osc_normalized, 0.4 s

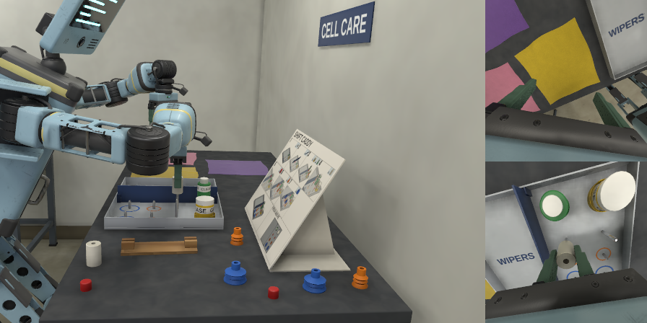R 461 -144 93, 0 0 -100, -16 -99 0, 31. L 469 268 207, 0 -1 -100, -77 -64 1, 110. Base. Camera 251 -1420 462, 30 93 -22, 95 -30 5

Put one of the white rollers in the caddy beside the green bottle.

[0.000, 0.001, -0.083, 0.000, 0.000, 0.000, 0.50, 0.000, 0.000, 0.000, 0.000, 0.000, 0.000, -1.00, 0.000, 0.000, 0.000]
